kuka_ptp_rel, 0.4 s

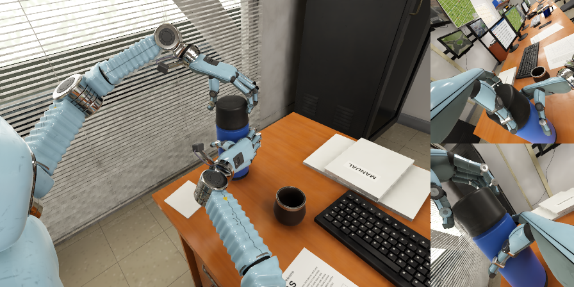R joints 81 37 -58 104 4 -51 144, 693 150 141, 17 94 -30, 99 -17 4, 100, tips 17 32 127, 25 148 127, 6 149 126, -11 148 122, -27 142 106. L joints 112 70 -65 69 119 -68 -27, 697 147 256, 0 1 -100, -59 81 1, 96, tips 19 -32 128, 25 -144 127, 6 -145 127, -12 -140 122, -27 -139 107. Torso joints 178. Camera 294 -348 618, 45 65 -61, 78 -62 -9

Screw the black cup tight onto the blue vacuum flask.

R: GRIP(85.6)
R: SET_middle({middle_x -0.2, middle_y -1.1, middle_z -0.2})
R: SET_little({little_x -1.0, little_y 0.4, little_z -0.1})
L: PTP_REL {A1 -0.04, A2 -5.55, A3 2.58, A4 -11.80, A5 4.12, A6 -8.92, A7 -13.88}
L: GRIP(80.4)
L: SET_thumb({thumb_x -1.2, thumb_y 0.3, thumb_z 0.4})
L: SET_index({index_x -0.4, index_y 1.3, index_z -0.1})
L: SET_ring({ring_x 0.6, ring_y -1.0, ring_z -0.1})
